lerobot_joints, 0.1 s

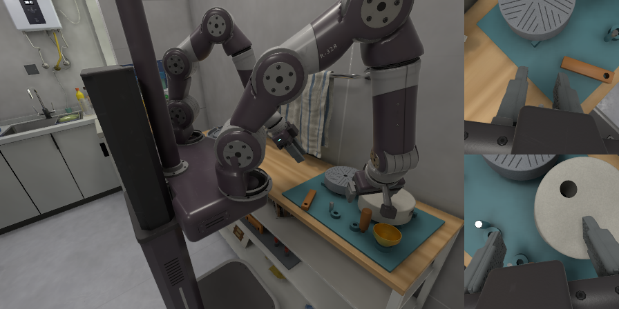R joints 41 31 15 123 -95 -32 3, 388 -316 105, 43 33 -84, 78 -61 16, 91. L joints -38 10 35 118 -12 -19 -6, 372 -77 144, 41 -41 -81, -81 -57 -13, 32. Torso joints 667. Base. Camera -171 -569 529, 43 78 -45, 85 -52 -11
{"right_j1.pos": 41.0, "right_j2.pos": 30.9, "right_j3.pos": 15.2, "right_j4.pos": 123.1, "right_j5.pos": -95.1, "right_j6.pos": -32.5, "right_j7.pos": 2.7, "right_grip.pos": 97, "left_j1.pos": -38.3, "left_j2.pos": 10.3, "left_j3.pos": 34.9, "left_j4.pos": 117.6, "left_j5.pos": -12.0, "left_j6.pos": -18.6, "left_j7.pos": -6.3, "left_grip.pos": 34, "t1.pos": 667.4, "forward.pos": 0.0, "left.pos": 0.0, "turn_left.pos": 0.0}

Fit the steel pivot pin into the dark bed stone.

{"right_j1.pos": 36.0, "right_j2.pos": 36.3, "right_j3.pos": 8.2, "right_j4.pos": 118.9, "right_j5.pos": -111.8, "right_j6.pos": -32.9, "right_j7.pos": 17.2, "right_grip.pos": 97, "left_j1.pos": -40.7, "left_j2.pos": 17.4, "left_j3.pos": 31.7, "left_j4.pos": 114.3, "left_j5.pos": -27.4, "left_j6.pos": -21.1, "left_j7.pos": 5.2, "left_grip.pos": 34, "t1.pos": 667.4, "forward.pos": -0.1, "left.pos": 0.0, "turn_left.pos": 0.0}
